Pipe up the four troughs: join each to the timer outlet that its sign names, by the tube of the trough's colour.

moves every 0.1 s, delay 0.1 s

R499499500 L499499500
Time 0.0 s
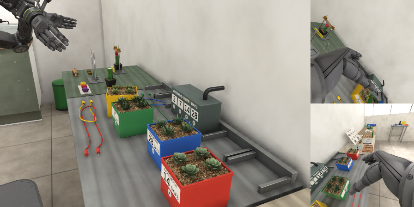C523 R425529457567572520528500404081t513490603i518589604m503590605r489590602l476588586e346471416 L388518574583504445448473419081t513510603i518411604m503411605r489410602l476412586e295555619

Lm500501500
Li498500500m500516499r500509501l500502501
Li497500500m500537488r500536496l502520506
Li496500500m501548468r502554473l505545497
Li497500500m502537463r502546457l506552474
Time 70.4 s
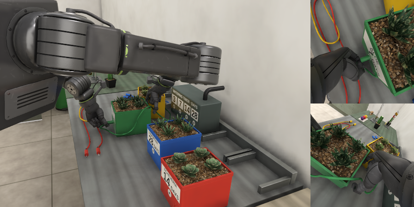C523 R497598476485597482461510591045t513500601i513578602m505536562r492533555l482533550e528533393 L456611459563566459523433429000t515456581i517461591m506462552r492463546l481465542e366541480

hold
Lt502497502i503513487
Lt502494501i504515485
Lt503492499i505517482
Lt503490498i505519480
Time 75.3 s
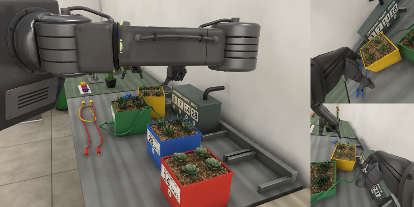C523 R513569470467593513536499593011t514523590i515556591m505536562r492534556l482533551e539518369 L476577520496600505402497480053t513506605i512417606m505464563r492466555l482467550e388520482

L505496506
hold
hold
L499499499
hold
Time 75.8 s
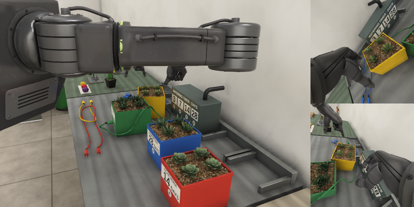C523 R513569470467593513536499593011t514523590i515556591m505536562r492534556l482533551e539518369 L478576523499600508401500486053t513506605i512417606m505464563r492466555l482467550e392522481

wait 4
R498500499
hold
R498499499499500500500
hold
hold
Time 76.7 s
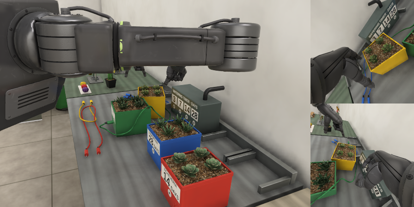C523 R513569470467593513535500593011t514523590i515556591m505536562r492534556l482533551e539518369 L479576523499600508401500486053t513506605i512417606m505464563r492466555l482467550e392522481

hold
B501500499
B503500498
R499500500 B505499496
B507499495
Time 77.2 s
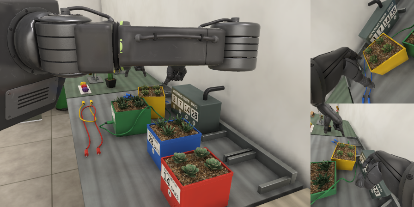C523 R513569470467593513536500593011t514523590i515556591m505536562r492534556l482533551e539518370 L479575523499600509401500486053t513506605i512417606m505464563r492466555l482467550e392522482

B509499493
B510499493
B510498492
B510498493
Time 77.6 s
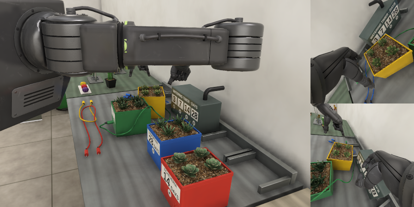C523 R518569471467593513537500593011t514523590i515556591m505536562r492534556l482533551e541518370 L484576525499600508401500488053t513506605i512417606m505464563r492466555l482467550e397522485

B509499493
B508499494
B506499495
B505499497
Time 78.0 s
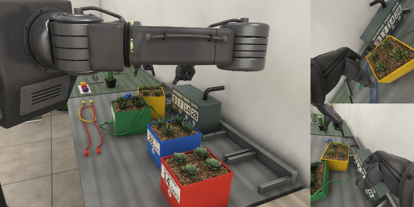C523 R522569472467593514539500592011t514523590i515556591m505536562r492534556l482533551e543518371 L490576526499600508400500490053t513506605i512417606m505464563r492466555l482467550e401522488

hold
hold
hold
hold
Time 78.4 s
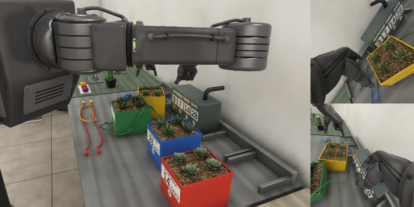C523 R523569472467593514540500592011t514523590i515556591m505536562r492534556l482533551e544518371 L492576527499600508400500491053t513506605i512417606m505464563r492466555l482467550e403522489

hold
hold
hold
hold
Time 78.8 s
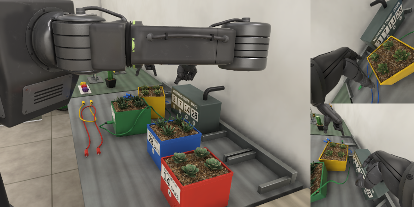C523 R523569472467593514540500592011t514523590i515556591m505536562r492534556l482533551e544518371 L491576527499600509400500491053t513506605i512417606m505464563r492466555l482467550e403522489

hold
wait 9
L502505498498500500500
L505511498497501500500
L509518498495502499500
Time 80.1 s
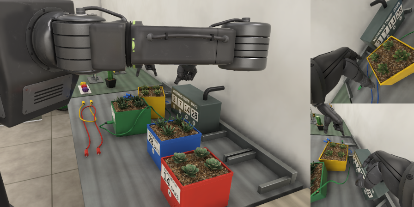C523 R523569472467593514540500592011t514523590i515556591m505536562r492534556l482533551e544518371 L492576527499600507400500491053t513506605i512417606m505464563r492466555l482467550e403522489

L510522498494502499500
L508525497495501499500
L505525497
L501523498499500500500
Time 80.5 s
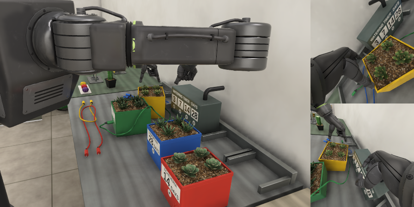C523 R523569472467593514540500592011t514523590i515556591m505536562r492534556l482533551e544518371 L496585526500600501400500493053t513506605i512417606m505464563r492466555l482467550e411528485

L499518498
L498512498
L498507499
L497503499
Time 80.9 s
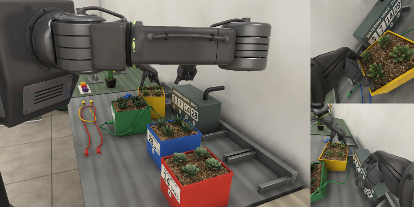C523 R523569472467593514540500592011t514523590i515556591m505536562r492534556l482533551e544518371 L496591526500600500400500493053t513506605i512417606m505464563r492466555l482467550e415532482

L496500500500498500500
L493500501499496500500t500492502i500507502m500500499l500500499
L491499503499494500500t501481502i501518502m500500497r500500498l500500498
L488500504498492499500t501471501i501529502l501500498
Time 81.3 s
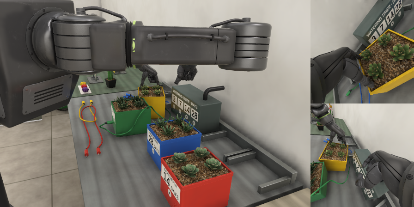C523 R523569472467593514540500592011t514523590i515556591m505536562r492534556l482533551e544518371 L496591526500600499400500490050t513503605i513418606m505464562r492466555l482467550e415533482

L485500505498490499500t501471500i501529500m500500497r500500498l501500498
L482502507497488499500t501482499i500519500m500500497r500500498l501499498
L479503508497486500500t500496499i499506499r500500498
L478503509497484499500t499509500i498497500m500500497r500500498l500500498e476493512
